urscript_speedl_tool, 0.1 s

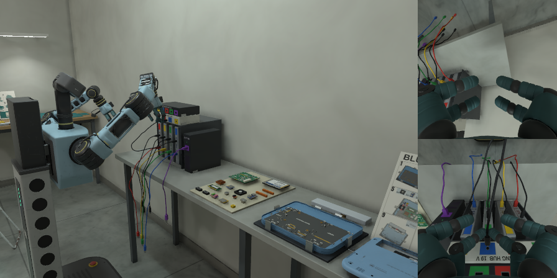R -265 313 1656, 17 98 13, -62 0 79, 36, tips 19 -26 111, 19 26 111, -19 8 128, -19 -9 129. L -550 363 1894, 49 85 16, -31 0 95, 23, tips 19 20 109, 19 -20 109, -19 -19 109, -19 20 109. Base. Camera 1324, 0 24 97, 100 1 0

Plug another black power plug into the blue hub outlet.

speedl(in_tool([-0.035, 0.004, 0.016, 0.00, 0.00, 0.00]), a=5) # right
rq_move(172) # right
set_thumb([0.000, 0.000, 0.000]) # right
set_index([0.000, 0.000, 0.000]) # right
set_middle([0.000, 0.000, 0.000]) # right
set_ring([0.000, 0.000, 0.000]) # right
speedl(in_tool([0.000, 0.000, 0.000, 0.00, 0.00, 0.00]), a=5) # left
rq_move(202) # left
set_thumb([0.000, 0.000, 0.000]) # left
set_index([0.000, 0.000, 0.000]) # left
set_middle([0.000, 0.000, 0.000]) # left
set_ring([0.000, 0.000, 0.000]) # left
set_base([0.000, 0.000, 0.00])
